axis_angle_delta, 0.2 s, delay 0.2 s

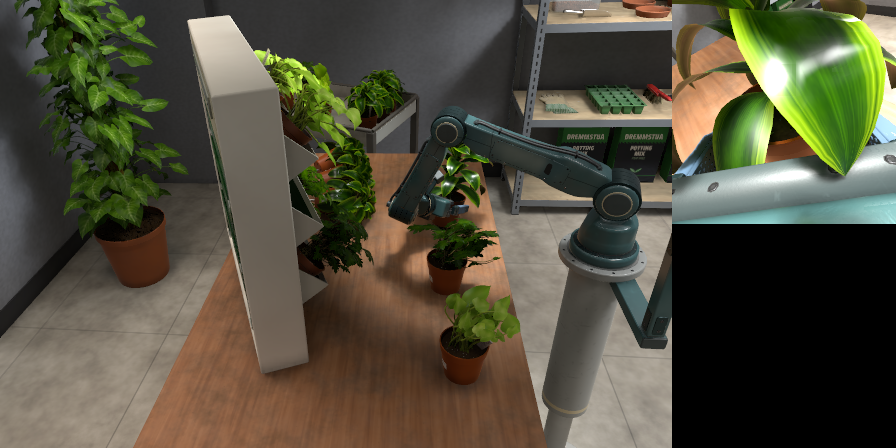R 316 -346 76, -51 -76 -39, -82 57 -2, 110. Camera 428 1042 878, 13 -84 -53, -99 -12 -5

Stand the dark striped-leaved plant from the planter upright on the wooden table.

position: 1.3 2.0 -0.5; rotation: -0.06 -0.86 0.50 0.1; gripper: 11.0
